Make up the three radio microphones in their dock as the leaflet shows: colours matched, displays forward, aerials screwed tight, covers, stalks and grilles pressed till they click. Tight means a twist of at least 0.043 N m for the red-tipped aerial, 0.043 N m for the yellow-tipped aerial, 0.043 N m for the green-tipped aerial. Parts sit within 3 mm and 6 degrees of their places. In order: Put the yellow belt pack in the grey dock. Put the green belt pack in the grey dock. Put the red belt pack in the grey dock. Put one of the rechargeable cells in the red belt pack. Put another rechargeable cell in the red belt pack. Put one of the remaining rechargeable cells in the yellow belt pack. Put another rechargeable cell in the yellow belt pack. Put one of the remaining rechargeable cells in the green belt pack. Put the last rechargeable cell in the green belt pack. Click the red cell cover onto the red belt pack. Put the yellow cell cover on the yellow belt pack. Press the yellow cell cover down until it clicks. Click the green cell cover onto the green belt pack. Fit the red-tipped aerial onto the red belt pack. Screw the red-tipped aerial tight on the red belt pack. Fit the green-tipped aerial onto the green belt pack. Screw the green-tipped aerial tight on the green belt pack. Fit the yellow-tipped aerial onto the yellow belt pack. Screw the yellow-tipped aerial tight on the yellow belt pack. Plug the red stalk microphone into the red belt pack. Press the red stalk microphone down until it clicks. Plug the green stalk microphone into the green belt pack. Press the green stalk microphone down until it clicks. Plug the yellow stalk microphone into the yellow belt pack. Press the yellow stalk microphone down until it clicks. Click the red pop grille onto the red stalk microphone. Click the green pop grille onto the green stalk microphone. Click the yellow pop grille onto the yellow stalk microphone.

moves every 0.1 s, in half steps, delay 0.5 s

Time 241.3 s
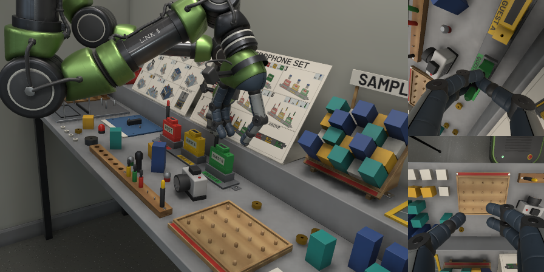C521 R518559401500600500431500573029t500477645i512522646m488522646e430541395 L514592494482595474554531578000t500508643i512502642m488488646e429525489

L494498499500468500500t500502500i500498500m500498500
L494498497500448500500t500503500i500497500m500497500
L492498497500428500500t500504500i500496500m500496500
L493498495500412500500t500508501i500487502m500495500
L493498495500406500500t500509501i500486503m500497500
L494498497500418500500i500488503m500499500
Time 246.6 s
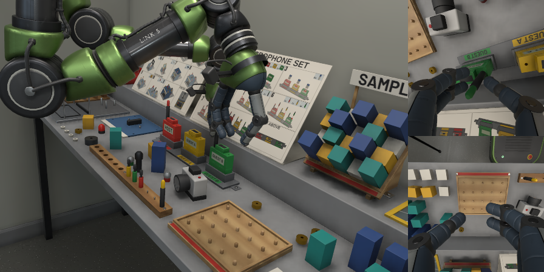C521 R518559401500600500431500573029t500477645i512522646m488522646e430541395 L513592493507595469479532592020t500520645i512483647m488482646e427526489

L498498502500502500500t500496500i500505500m500504500
Lt500496500i500505500m500504500
L498498502500502500500t500496500i500505500m500504500
L498498500500502500500t500496500i500505500m500504500
L498498500500504500500t500501500i500505500m500499500
L498498500500512500500t500496498i500503498m500504498
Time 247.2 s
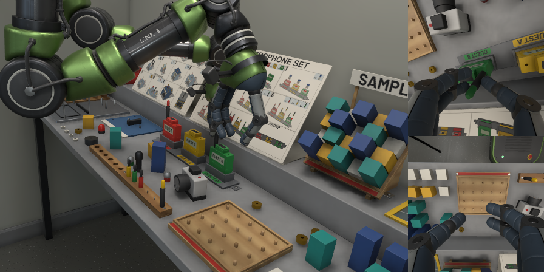C521 R518559401500600500431500573029t500477645i512522646m488522646e430541395 L513592493507595469479532592013t500516645i512486647m488485646e427526489

L498500502500520500500t500487494i500508496m500510496
L500500502500538500500t500480490i500512493m500516493
L499498504500556500500t500481490i500512494m500517493
L501498504500574498500m500519492
L501498504500584498500t500484492
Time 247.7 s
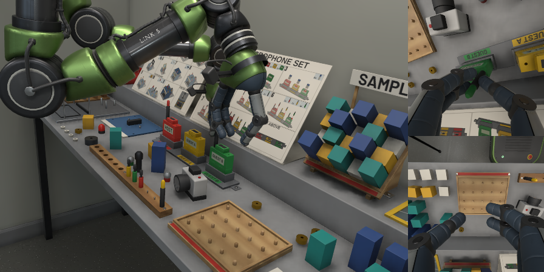C521 R518559401500600500431500573029t500477645i512522646m488522646e430541395 L514592493506595469481532593006t500513646i512494647m488487647e428525489

L501498504500580498500
L500498502500568500500
L500498502500554500500
L500498502500542498500
L500498502500526498500
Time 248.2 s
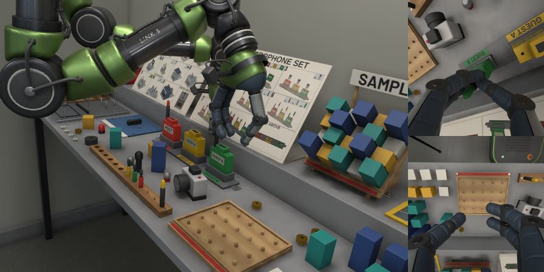C521 R518559401500600500431500573029t500477645i512522646m488522646e430541395 L514592493495595468514532594000t500508643i512501642m488487646e428525489

L498498500
hold
Lm500519491
hold
hold
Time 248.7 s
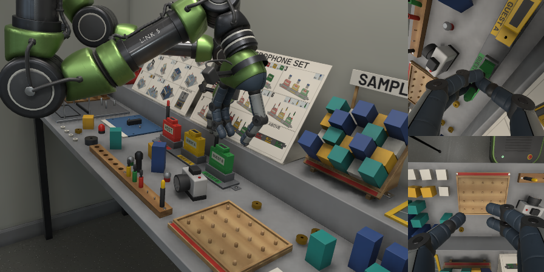C521 R518559401500600500431500573029t500477645i512522646m488522646e430541395 L514592494482595473551532580000t500507643i512501643m488488646e429524489

L498498500500498500500t500492497i500504498m500510496
L496498499500494500500t500499500i500501500m500501500
L496498499500484500500t500502500i500499500m500499500
L496498499498472500500t500503500i500497500m500497500
L494500499498454500500t500504500i500496500m500497500
L492500499500436500500t500507500i500488501m500494499
L492500497500416500500t500509501i500487502m500496499
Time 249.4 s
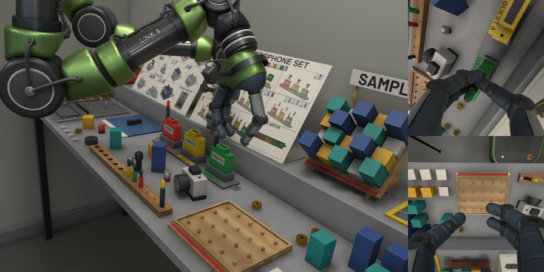C521 R518559401500600500431500573029t500477645i512522646m488522646e430541395 L514592494482595474554532578000t500508643i512501643m488488646e429524489

L493498495500402500500t500509502i500488503m500498500
L493498495500400500500t500503501i500492502
L493498495502408500500t500500501i500495502
L494498497502426500500
L496498497500444500500
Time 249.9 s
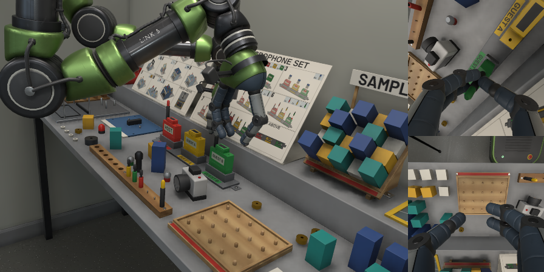C521 R518559401500600500431500573029t500477645i512522646m488522646e430541395 L514592493490595469529532590009t500514644i512493643m488483646e428525489

L498498500500466500500
hold
hold
hold
hold
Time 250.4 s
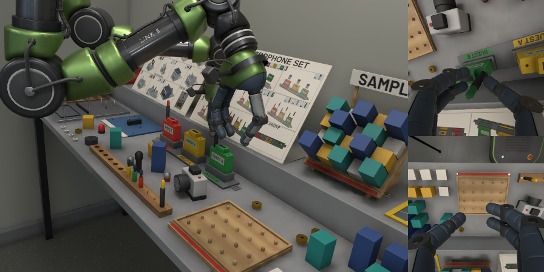C521 R518559401500600500431500573029t500477645i512522646m488522646e430541395 L513592492510595470470532590020t500519646i512483647m488481647e427526488

L496498499t500496500i500504500m500504500
Lt500495500i500505500m500505500
Lt500495500i500505500m500505500
Lt500495500i500505500m500505500
L498498500500502500500t500495500i500505500m500505500
Lt500499500i500505500m500505500
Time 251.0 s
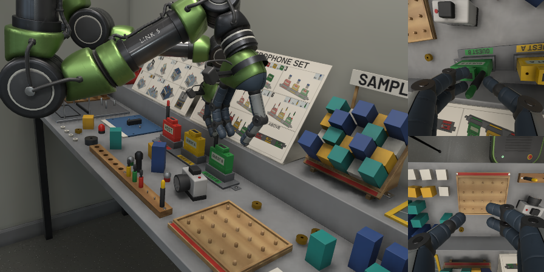C521 R518559401500600500431500573029t500477645i512522646m488522646e430541395 L514592492513595471460532586020t500519646i512483647m488482647e427526488

L498498500500504500500i500506500m500500499
L498498500500504500500t500497499i500501500m500502499
L498498502500510500500t500489496i500505497m500508497
L498498502500516500500t500481491i500511494m500514494
L497498504500534500500t500478488i500514492m500519491
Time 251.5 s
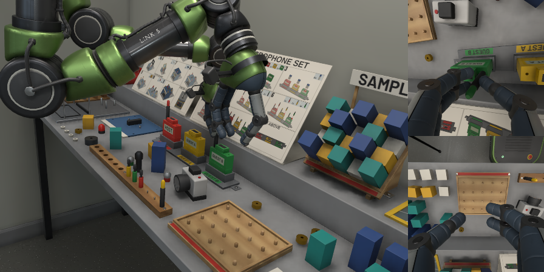C521 R518559401500600500431500573029t500477645i512522646m488522646e430541395 L513592492513595471460532586007t500513646i512490647m488488647e427526488

L497498504500550500500m500521491
L499498504500574498500t500482490i500507496
L501498504500590498500t500483491m500522490
L501498506500594498500
L501498504500590500500
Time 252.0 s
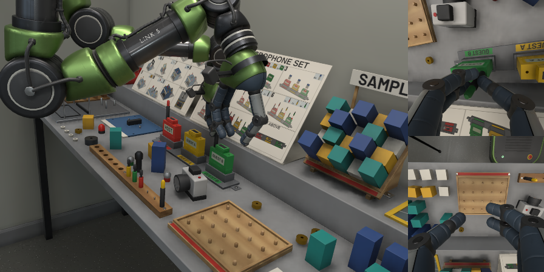C521 R518559401500600500431500573029t500477645i512522646m488522646e430541395 L513592492511595470466532589000t500509644i512499643m488487647e427525488

L501498504500576500500
L502498502500562498500t500486493i500505498m500519491
L500498502500548498500t500485493m500520491
L500498502500536498500t500488495i500502500m500513495
Lt500487494i500503499m500514494
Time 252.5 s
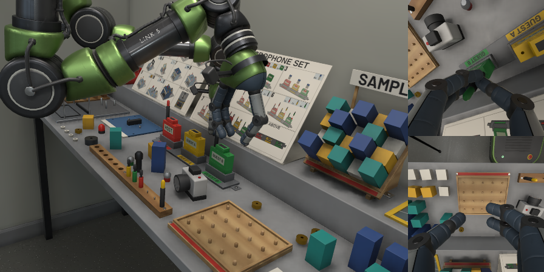C521 R518559401500600500431500573029t500477645i512522646m488522646e430541395 L514592493494595469518532593000t500507644i512501642m488488647e428525489

L498498500498510500500t500493497i500499500m500509496
Li500502500m500504499
hold
hold
Li500503499
